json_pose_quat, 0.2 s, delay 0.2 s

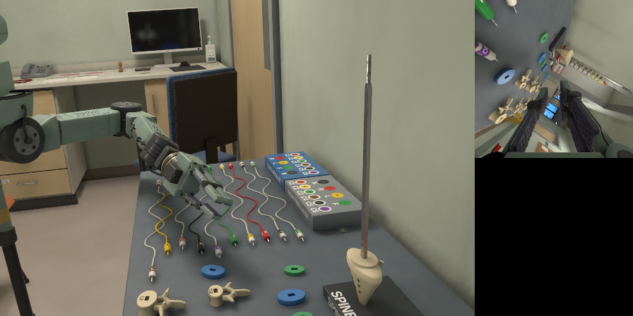R 670 -296 882, 42 -88 -24, 53 2 85, 21. Base. Camera 608 -1082 1221, 13 94 -30, 99 -16 -6
{"arm": {"position": [0.670, -0.296, 0.882], "rotation": [0.618, 0.699, 0.359, -0.020], "gripper": 0.021}, "base": [0.000, 0.000, 0.000]}

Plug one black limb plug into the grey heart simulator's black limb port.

{"arm": {"position": [0.672, -0.291, 0.873], "rotation": [0.532, 0.700, 0.476, 0.001]}}
